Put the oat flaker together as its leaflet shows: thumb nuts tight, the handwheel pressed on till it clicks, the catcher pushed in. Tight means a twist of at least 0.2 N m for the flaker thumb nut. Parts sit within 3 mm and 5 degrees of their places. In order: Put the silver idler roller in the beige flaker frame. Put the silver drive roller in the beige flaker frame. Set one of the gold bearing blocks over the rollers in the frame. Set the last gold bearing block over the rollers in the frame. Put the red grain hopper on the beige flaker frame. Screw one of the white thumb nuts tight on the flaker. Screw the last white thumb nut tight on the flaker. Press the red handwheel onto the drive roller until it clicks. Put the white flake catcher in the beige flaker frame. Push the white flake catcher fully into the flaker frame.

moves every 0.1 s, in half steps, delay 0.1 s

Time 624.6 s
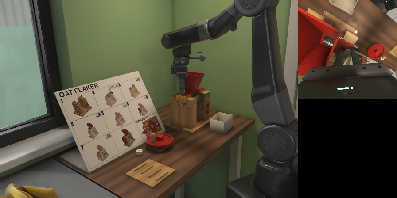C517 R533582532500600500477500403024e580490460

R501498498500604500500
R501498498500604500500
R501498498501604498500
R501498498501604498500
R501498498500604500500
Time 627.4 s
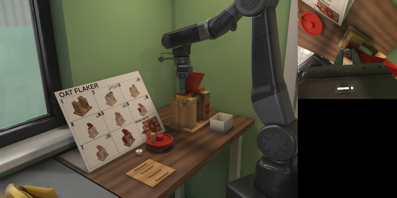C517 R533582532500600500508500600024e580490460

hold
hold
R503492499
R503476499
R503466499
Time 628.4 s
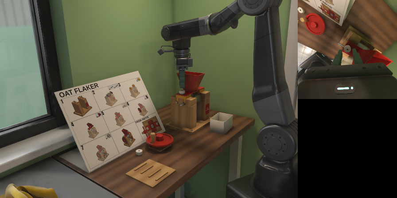C517 R533574532500600500508500600032e582489459

R492506488500482500515
R480512475500460500500
R468518461500438500500
R460524449500420500500
R456526445500410500500
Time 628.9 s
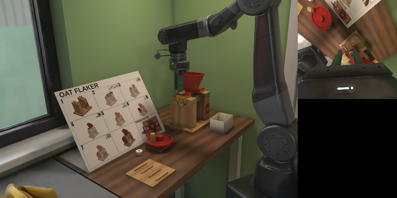C517 R526578525501600500464500593047e581489457

R454526444499408502500
R454528444499408502500
R454528444500408500500
R454528444500408500500
R454528444497410501500
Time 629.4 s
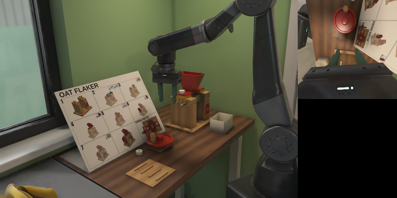C517 R514585511501600501408500540047e578490454

R456526445497410501500
R456526445499408502500
R454528444499408502500
R454528444500408500500
R456528445500408500500
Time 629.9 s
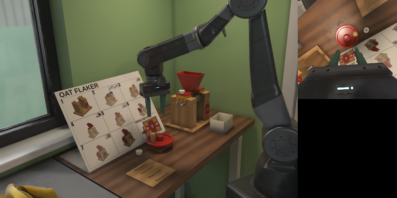C517 R501593496500600500411500455047e571491452

R456528445499408502500
R455526447497408501500
R455526447498412499500
R461530454500424500500
R471532464499438502500
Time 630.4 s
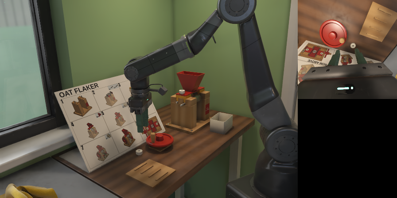C517 R487602480501600500481500402047e559495449

R485540479499462502500
R494546489499482502500
R498530495
hold
hold
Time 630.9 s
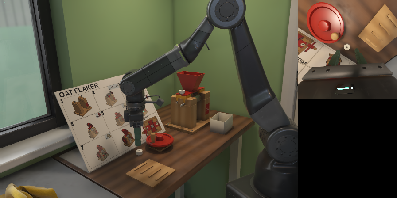C517 R485611477500600500500500400047e554497448

R504498502
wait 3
R502498501
hold
hold
R502520501
R502538501
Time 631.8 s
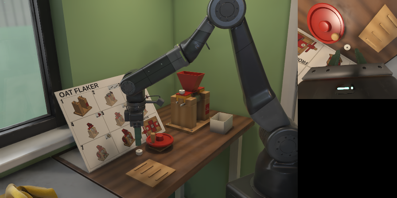C517 R485611477500600500500500400047e554497449

R499546502
R502542501
R502532501
R502522501
R503510499
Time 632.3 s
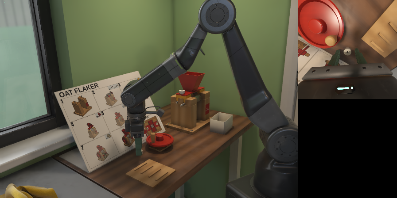C517 R485622477500600500500500400047e547501450

R503502499
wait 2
R502498501500500500460
R502498501500500500460
R502500501500500500460
hold
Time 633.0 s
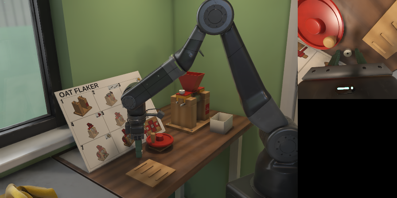C517 R485623477500600500500500400046e547501450

R501498498500500500465
hold
R503486499
R502466501
R502450501
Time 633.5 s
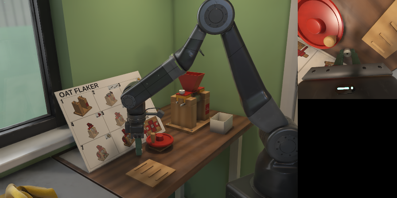C517 R485620477500600500500500400023e549500450

R502448501
R503460499
hold
hold
hold
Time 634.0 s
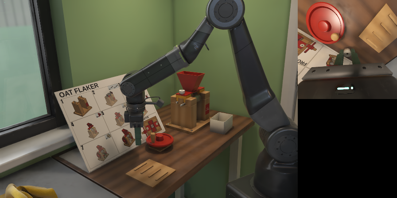C517 R485612477500600500500500400023e553497449

R502498501
R502482501
R502452501
R503422499
R503400499
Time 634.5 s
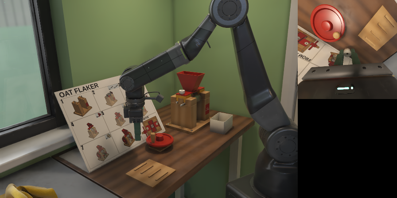C517 R485605477500600500500500400023e556496448

R503388499
R503384499
R505384504501498498500
R511384511500494500500
R523396522500486500500
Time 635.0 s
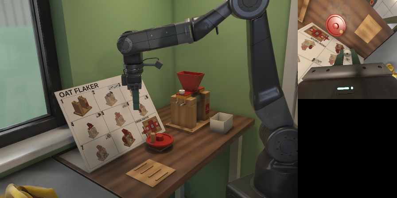C517 R485574478500600500501500400023e568491446

R538412539500474500500
R553438561500462500500
R568466577500452500500
R575486585501446498500
R577496586501444498500
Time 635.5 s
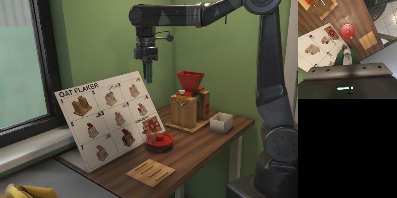C517 R499557493500600499534500406023e578489447

R579500586502444501500
R578500588502444501500
R578500588503444499500
R578500588503444499500
R578500588503444499500
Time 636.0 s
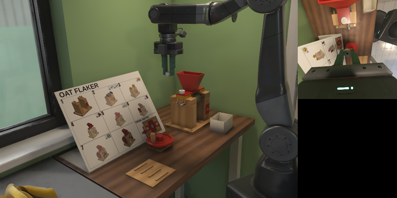C517 R522556519500600500581500441023e585488452

R578500588501444498500
R576500588501444498500
R576502588502444501500
R578500588502444501500
R578502588503444499500
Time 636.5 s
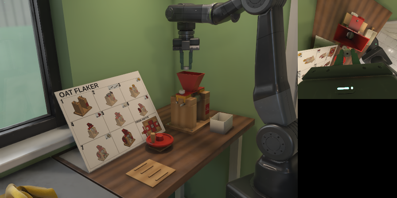C517 R540556540499600500599501485023e585489458

R568504577503450499500
R555512561501460498500
R537532541501474498500
R520560521501486498500
R508574507
